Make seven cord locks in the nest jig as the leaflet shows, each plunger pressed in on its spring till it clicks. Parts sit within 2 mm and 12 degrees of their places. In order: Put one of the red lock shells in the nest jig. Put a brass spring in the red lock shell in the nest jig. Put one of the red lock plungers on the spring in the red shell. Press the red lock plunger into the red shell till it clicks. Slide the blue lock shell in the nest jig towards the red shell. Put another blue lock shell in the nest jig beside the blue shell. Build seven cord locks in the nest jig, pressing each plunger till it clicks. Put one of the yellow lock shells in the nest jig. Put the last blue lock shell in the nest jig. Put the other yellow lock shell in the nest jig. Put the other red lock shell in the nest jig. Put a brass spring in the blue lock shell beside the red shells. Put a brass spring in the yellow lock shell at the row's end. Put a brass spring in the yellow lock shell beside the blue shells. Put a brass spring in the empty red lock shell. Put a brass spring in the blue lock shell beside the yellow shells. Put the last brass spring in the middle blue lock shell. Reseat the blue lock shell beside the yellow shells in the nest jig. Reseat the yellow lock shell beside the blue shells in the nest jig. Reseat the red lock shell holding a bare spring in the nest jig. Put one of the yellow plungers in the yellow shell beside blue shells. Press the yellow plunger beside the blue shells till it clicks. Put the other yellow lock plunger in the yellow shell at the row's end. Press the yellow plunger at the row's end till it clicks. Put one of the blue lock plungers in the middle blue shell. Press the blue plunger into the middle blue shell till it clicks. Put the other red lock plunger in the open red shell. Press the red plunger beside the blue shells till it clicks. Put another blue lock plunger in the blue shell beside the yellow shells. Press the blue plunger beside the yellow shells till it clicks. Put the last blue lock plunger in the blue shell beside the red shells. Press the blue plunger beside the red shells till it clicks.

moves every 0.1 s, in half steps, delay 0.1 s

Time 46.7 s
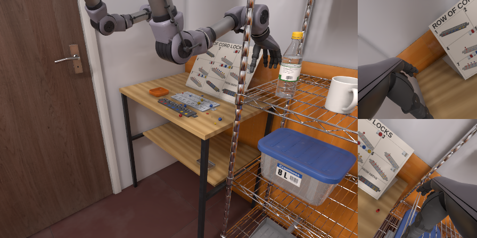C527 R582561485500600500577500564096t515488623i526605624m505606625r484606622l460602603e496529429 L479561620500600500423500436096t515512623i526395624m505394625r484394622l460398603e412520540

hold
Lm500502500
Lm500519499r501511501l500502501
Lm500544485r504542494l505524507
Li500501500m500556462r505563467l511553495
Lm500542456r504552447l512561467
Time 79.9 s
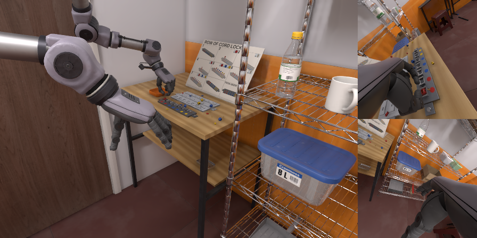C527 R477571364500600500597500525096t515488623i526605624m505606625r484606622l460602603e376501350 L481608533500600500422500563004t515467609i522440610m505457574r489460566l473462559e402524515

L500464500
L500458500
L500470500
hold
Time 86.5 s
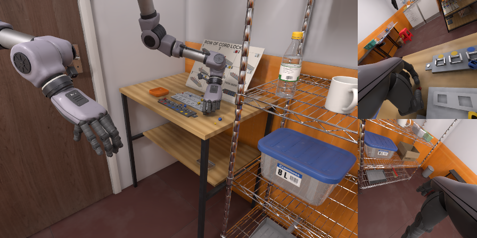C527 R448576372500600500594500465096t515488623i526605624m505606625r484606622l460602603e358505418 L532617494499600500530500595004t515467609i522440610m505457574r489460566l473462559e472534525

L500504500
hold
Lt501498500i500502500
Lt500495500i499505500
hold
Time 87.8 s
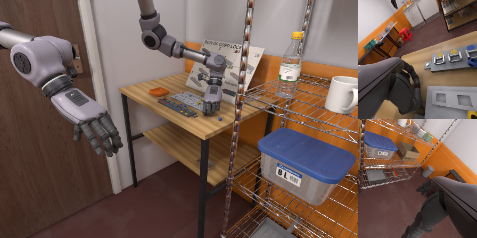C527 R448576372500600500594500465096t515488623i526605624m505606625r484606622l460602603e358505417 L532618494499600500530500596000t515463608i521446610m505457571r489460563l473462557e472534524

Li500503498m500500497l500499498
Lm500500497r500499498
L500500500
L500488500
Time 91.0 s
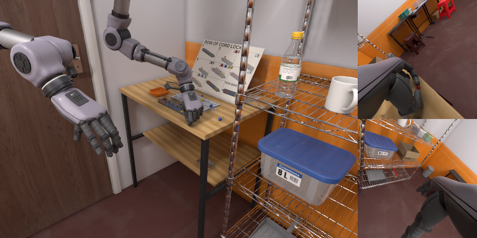C527 R448576372500600500594500465096t515488623i526605624m505606625r484606622l460602603e358505417 L510618473500600500465500594004t515468608i522441609m505457567r488459560l473461555e434533511

hold
Lt500499501i500499501
Lt500499500i500501500
Lt501497500m500500508r500501506l500501505
Lt501495498i500503498m500500505r500501504l500501503
L500498500t501496499m500500502r500500501l500500501
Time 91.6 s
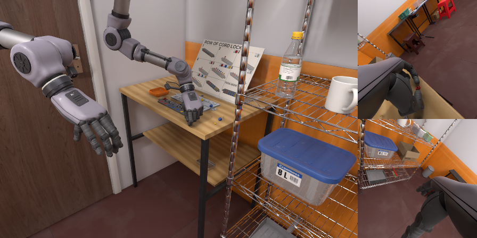C527 R448576372500600500594500465096t515488623i526605624m505606625r484606622l460602603e358505417 L510618473500600500465500594005t515468608i522440609m505457570r489460563l473462557e434533511

L500488500m500500497l500500498
L502478500499500504500t500499500i500501500r500500498l500500498
L506478501498498512500t500501500i500500501m500501500r500501500l500501500
L509482504498498522500t499502501i500498501m500500503r500501503l500500502
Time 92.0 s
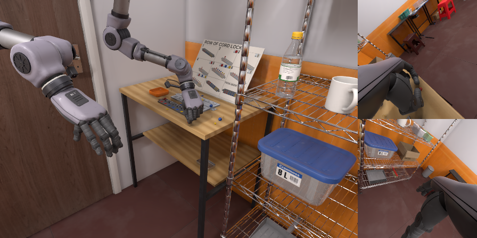C527 R448576372500600500594500465096t515488623i526605624m505606625r484606622l460602603e358505417 L510615473498600500465500594000t516465607i522442608m505457569r489460562l473462556e433533512

L514488503494498529500t499503501i500497501m500499505r500500504l500500503
L514492503494498533500m500499504l500500503
L514496503493500535500
L514498503495500536500r500500501
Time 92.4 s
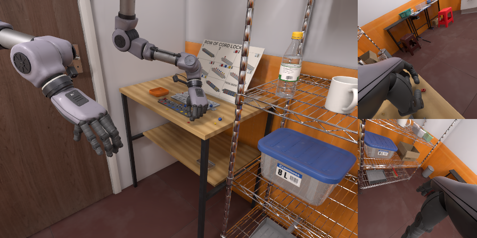C527 R448576372500600500594500465096t515488623i526605624m505606625r484606622l460602603e358505417 L511613474474597496465495593004t515467608i522439609m505456574r489460566l473463559e445536515

L513500505496498534500
L511500504494498529500
L508502501496498524500
L506502501497500516500
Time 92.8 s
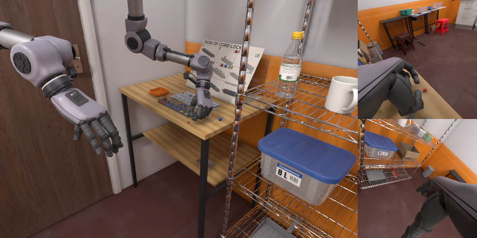C527 R448576372500600500594500465096t515488623i526605624m505606625r484606622l460602603e358505418 L513613474456589493465491593005t515468608i522439609m505456574r489460566l473463560e455537517

L502502500499500508500
hold
L500500500
hold
hold
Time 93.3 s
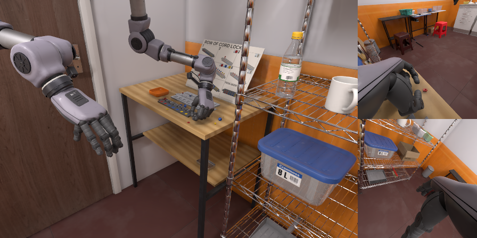C527 R448576372500600500594500465096t515488623i526605624m505606625r484606622l460602603e358505418 L513613474451587492466490593005t515468608i522439609m505456574r489460566l473463560e459537516

L500502500
L491508496500508502500
L483514493500516502500
L485516493500518500500
L490516498500518500500
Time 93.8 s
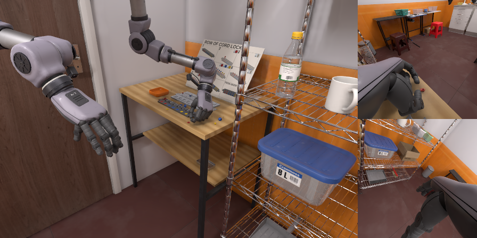C527 R448575371500600500594500465096t515488623i526605624m505606625r484606622l460602603e358505418 L511615473450586496474489596005t515468608i522439609m505456574r489460566l473463560e460538513

L496514499
L500512498
L500508500
L500506500
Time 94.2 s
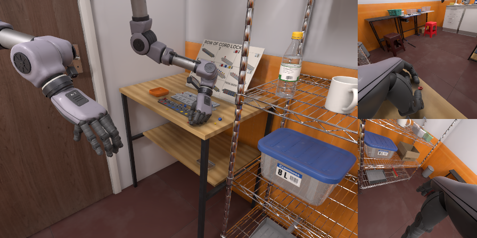C527 R448576372500600500594500465096t515488623i526605624m505606625r484606622l460602603e358505418 L510618473450586498478490597005t515468608i522439609m505456574r489460566l473463560e462538512

hold
Lt501496500i500503500
Lt500495500i499505500
hold
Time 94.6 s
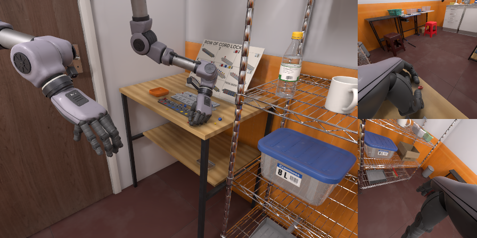C527 R448576372500600500594500465096t515488623i526605624m505606625r484606622l460602603e358505418 L510618473450586498478490597003t516466608i522440609m505456574r489460566l473463560e462538511

Lt500497500i500505500
Li500505500
Lt500498500i500505500
Lt500502500i500501500
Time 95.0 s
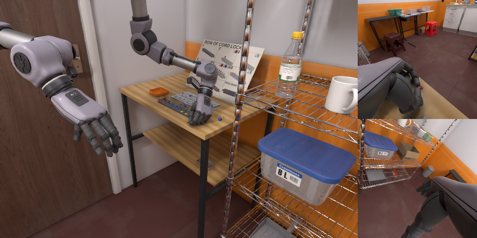C527 R448576372500600500594500465096t515488623i526605624m505606625r484606622l460602603e358505418 L510618473450586498478490597000t516463608i521446610m505456574r489460566l473463560e462538511

Lt500499499i500502498m500500498r500500498l500500499
Lt500498499m500500497r500500497l500500497
Lt500496499i500503498m500500497
Lm500500497r500500497
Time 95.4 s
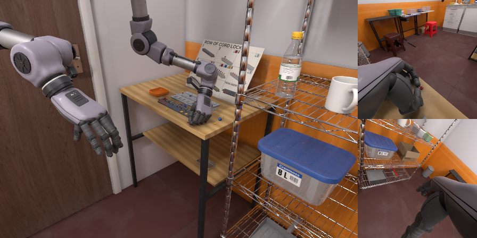C527 R448576372500600500594500465096t515488623i526605624m505606625r484606622l460602603e358505417 L510618473450586498478490597000t516464608i521447609m505456572r489460564l473463558e462538511

Lt500497499m500500497r500500497l500500498
Lm500500497l500500498
L500494500m500500497r500499498
L500480502
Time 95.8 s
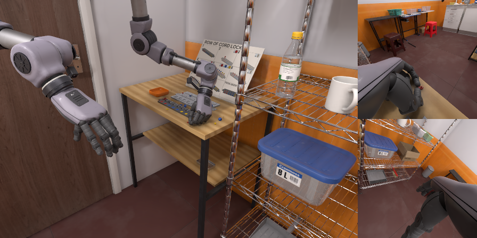C527 R448576372500600500594500465096t515488623i526605624m505606625r484606622l460602603e358505418 L510618473450586498478490597000t516463608i521446609m505456568r489460561l473463555e462538511

L499468508506498501500i500503499r500499499l500499499
L495466515515494505500i500502499
L489468524523490506500
L488472532529486506500m500500501
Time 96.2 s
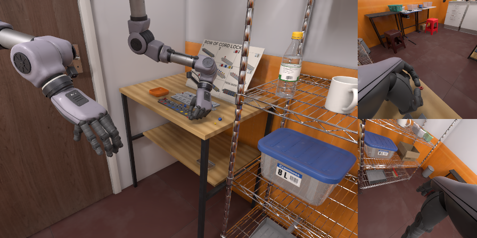C527 R448576372500600500594500465096t515488623i526605624m505606625r484606622l460602603e358505417 L510612476448586503476482595000t515463608i521446610m505456567r488459560l473462554e459538513

L487480538533486506500i500503498
L486486540535484507500
L488486541536484505500t501497499m500500499
L486488540536484503500l500499499
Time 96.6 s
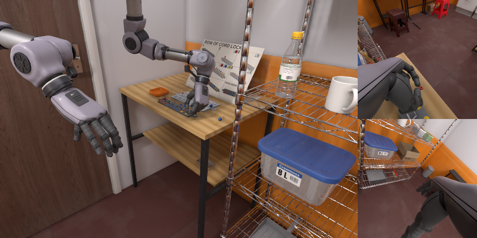C527 R448575371500600500594500465096t515488623i526605624m505606625r484606622l460602603e358505417 L507608484444581517467459585000t515463608i521446610m505456568r488459560l473462554e453537514

L486490540536486501500r500500499
L488492541537486499500
L488492542537484499500
L488494542537484497500
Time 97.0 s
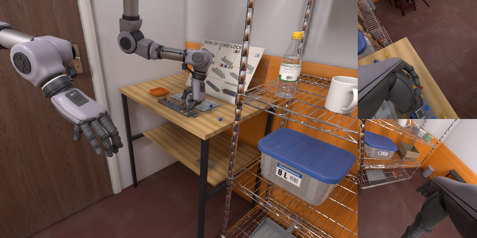C527 R448576372500600500594500465096t515488623i526605624m505606625r484606622l460602603e358505418 L504605494441575531458439567000t516463608i521446609m505456567r488459559l472461553e448537512

L488494541538486495500
L488494542538488495500
L488494542536488493500
L490494543536488491500
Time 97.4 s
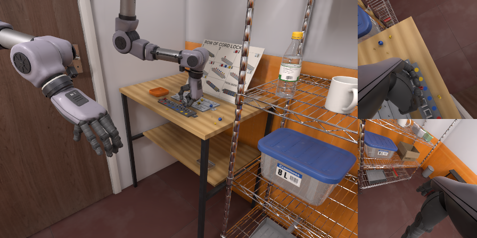C527 R448576371500600500594500465096t515488623i526605624m505606625r484606622l460602603e358505418 L502604503440567543449426545000t516463608i521447609m505456567r488459559l472461553e444536509

L490496543537488489500
L490496541535490486500
L490496543536490484500
L488498541536492484500
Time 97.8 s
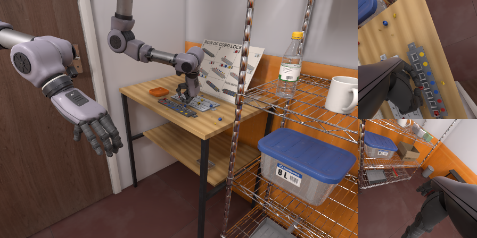C527 R448576372500600500594500465096t515488623i526605624m505606625r484606622l460602603e358505418 L500602513442561554439423520000t516463608i521447609m505456567r488459559l472461553e439536507

L491498539534494482500
L493498537534496480500
L493498537533496478500
L493498535531498477500
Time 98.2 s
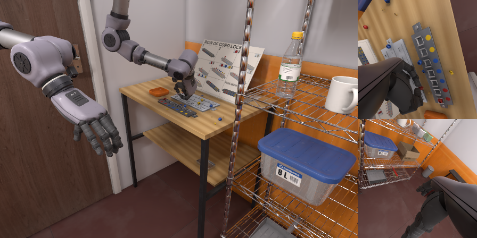C527 R448576372500600500594500465096t515488623i526605624m505606625r484606622l460602603e358505418 L498601521446554565429430499000t516463608i521447609m505456567r488459559l472461553e434534505

L494498529526500482500
L497498514514502490500
Li500502499
Lm500500501r500500501l500500501
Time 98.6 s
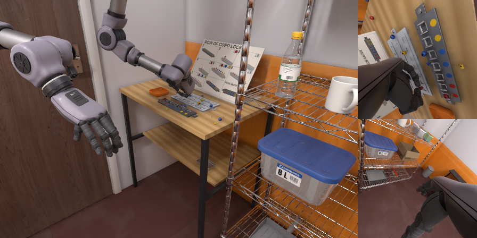C527 R448576372500600500594500465096t515488623i526605624m505606625r484606622l460602603e358505418 L498601526452550572421439489000t516463608i521447609m505456567r488459559l472461553e430533505

hold
L499500508505502495500
L496500520515502485500
L495498528523504476500
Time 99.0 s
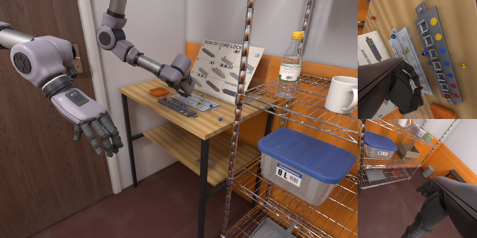C527 R448575372500600500594500465096t515488623i526605624m505606625r484606622l460602603e358505418 L498601527454549574420442488000t516463608i521446610m505456568r488459560l473461554e429533505

L495498528526508470500
L495500528526512468500
L496500524522514470500
L496500522520516471500
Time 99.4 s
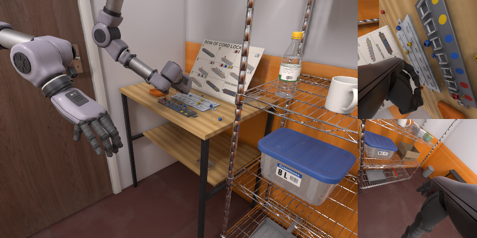C527 R448576372500600500594500465096t515488623i526605624m505606625r484606622l460602603e358505418 L497600533468543584409462484000t516463608i521446610m505456568r488459560l473461554e424530506

L494498519518520471500
L493498515514522470500i500503499
L492500513511526472500
L490502508509528475500
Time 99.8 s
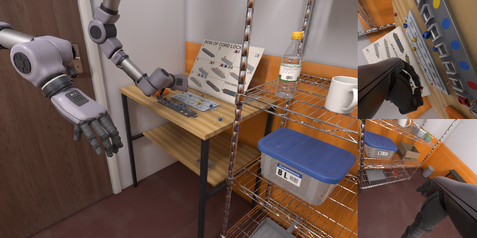C527 R448576372500600500594500465096t515488623i526605624m505606625r484606622l460602603e358505417 L497599537489538592401484495000t516463608i521446610m505456568r488459560l473461554e419527511

L491502506504530476500t501496498i500504498
L487500504500532478500m500500499
L486500499499534482500r500500499l500500499
L482500497497538483500
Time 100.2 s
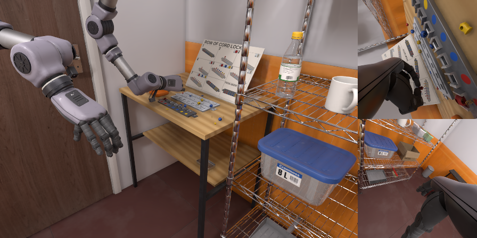C527 R448576372500600500594500465096t515488623i526605624m505606625r484606622l460602603e358505417 L496599538516535592401500517000t516463608i521446610m505456567r488459560l473461554e415523518

L480502496494538487500
L474502497491538492500
L472500495489538496500
L471500494486536497500
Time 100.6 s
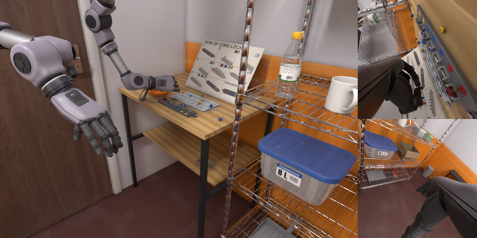C527 R448576372500600500594500465096t515488623i526605624m505606625r484606622l460602603e358505417 L492600536542536583410509542000t516463608i521446610m505456567r488459559l472461553e411517527

L467502494486538501500
L467502494487534506500
L466502496486532508500t500497499
L470504496488526508500t500496499
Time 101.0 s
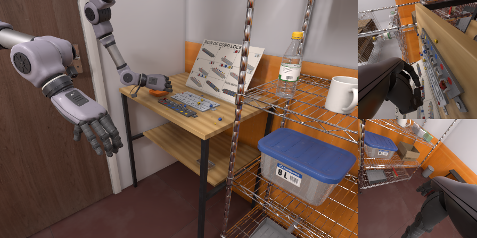C527 R448576372500600500594500465096t515488623i526605624m505606625r484606622l460602603e358505417 L486601534560545566423513562000t516463608i521446610m505456567r488459559l472461553e409509537

L478506500490520508500
L486506499495512507500i500503498
L492504500497506504500t501497498r500500501l500500501
Lm500500501
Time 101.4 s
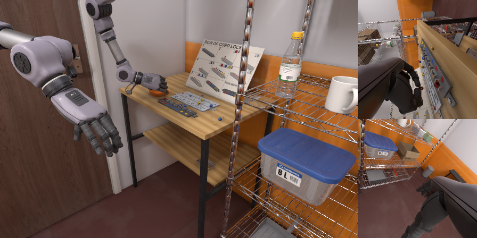C527 R448576372500600500594500465096t515488623i526605624m505606625r484606622l460602603e358505417 L482602533565551556430512571000t515463609i521447610m505456567r488459559l472461553e409505543

hold
Lr500500501
hold
hold
L500510500
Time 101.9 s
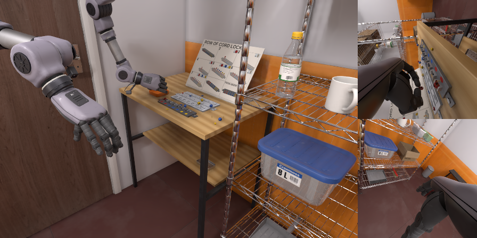C527 R448576372500600500594500465096t515488623i526605624m505606625r484606622l460602603e358505417 L481602533566552555431513571000t515463608i521447610m505456568r488459560l473461554e409505543

L500520500
L500524500
L500522500
L500518500
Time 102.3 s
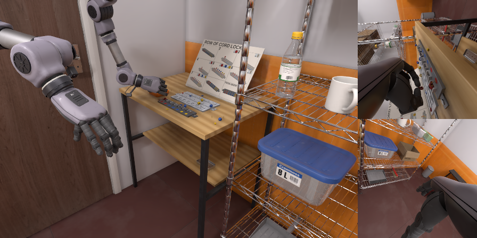C527 R448575372500600500594500465096t515488623i526605624m505606625r484606622l460602603e358505418 L481606533566551555431513571000t516463608i521447610m505456568r488459560l473461554e410507542

L500514500
L500510500
L500508502
hold
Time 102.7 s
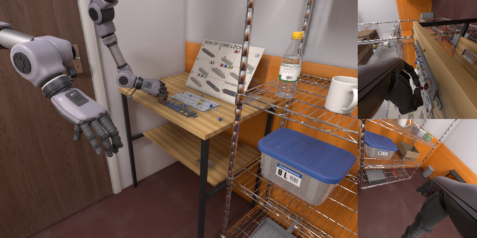C527 R448576372500600500594500465096t515488623i526605624m505606625r484606622l460602603e358505418 L481609533566551555431513571000t516463608i521447610m505456568r488459560l473461554e412509541

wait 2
L500502500
L500504500
L500504498
L500504500
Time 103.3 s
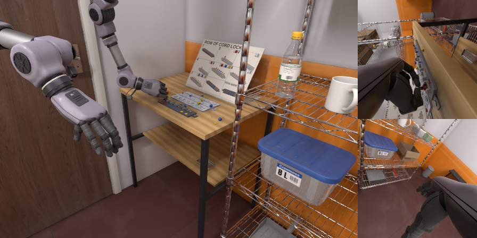C527 R448576372500600500594500465096t515488623i526605624m505606625r484606622l460602603e358505418 L481609533566552555431513571000t516463608i521447610m505456568r488459560l473461554e412510540

L500504500
L500504500t501497499i500502499
Lt500499500i500501500
Lt500501500i500499500
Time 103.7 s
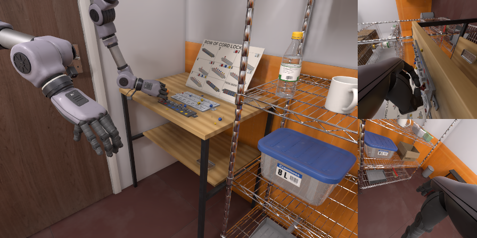C527 R448576372500600500594500465096t515488623i526605624m505606625r484606622l460602603e358505418 L481610533566552555431513571000t516463608i521447610m505456568r488459560l473461554e413511540

hold
Lt500502500i500498500
Lt500504500i500495500m500500502r500501502l500501502
Li500495500m500500504r500501504l500501503
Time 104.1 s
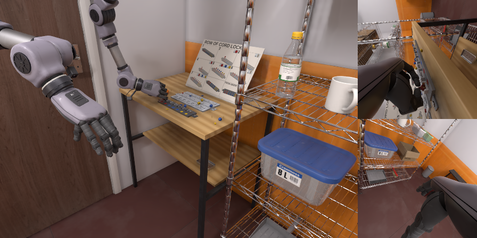C527 R448576372500600500594500465096t515488623i526605624m505606625r484606622l460602603e358505418 L481610533566552555431513571000t515464608i522446610m505456568r488459560l473461554e413511540

Lt500501500m500500505r500501504l500501504
Lm500500504r500500503l500501503
Lm500500503r500500502
Ll500500501
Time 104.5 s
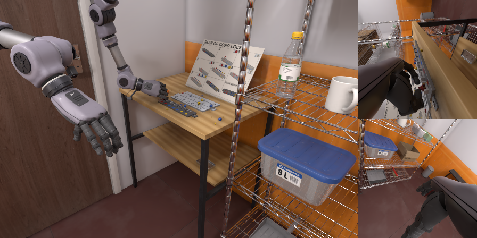C527 R448576372500600500594500465096t515488623i526605624m505606625r484606622l460602603e358505418 L481610533566552555431513571003t516466609i522441610m505457573r489460565l473462558e413511540

Ll500500501
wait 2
L500486500498500500500
L500472500496496501500
L498466500486484501500
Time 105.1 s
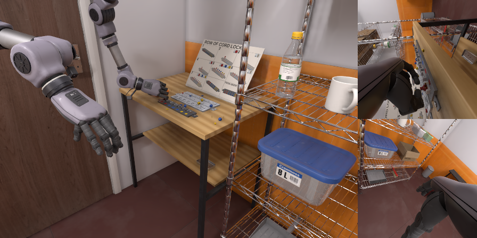C527 R448575371500600500594500465096t515488623i526605624m505606625r484606622l460602603e358505418 L482608533566552555430513571002t516466609i522441610m505457574r489460566l473462560e412510540

L498466498475470503500
L498470498464460505500
L498478498460452507500
L500484498458450506500
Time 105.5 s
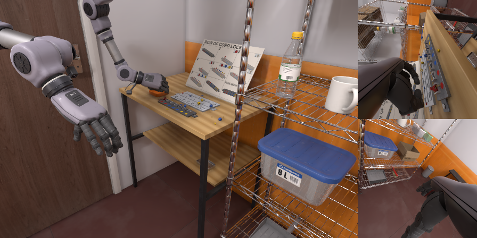C527 R448576372500600500594500465096t515488623i526605624m505606625r484606622l460602603e358505417 L481603533550565556416522549002t516466609i522441610m505457574r489460566l473462560e407505541

L498488498456450506500
L498490500456448506500
L498494502456448506500
L498498502458450506500
